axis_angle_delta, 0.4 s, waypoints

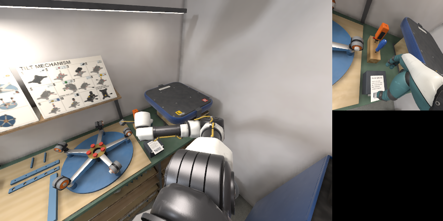R 356 -486 250, 0 1 -100, 50 -87 -1, 74, tips 15 2 124, 24 91 126, 6 91 126, -10 40 66, -21 39 59. Base. Head -65 38. Camera 22 -82 813, 33 -72 -61, -91 -42 0

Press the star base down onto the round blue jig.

position: 0.3 -0.1 -0.2; rotation: 0.08 1.00 0.05 0.2; gripper: 7.4; thumb: 0.0 0.0 0.0; index: 0.0 0.1 0.0; middle: 0.0 0.0 0.0; little: 0.0 0.0 0.0
base: 0.0 0.0 0.0
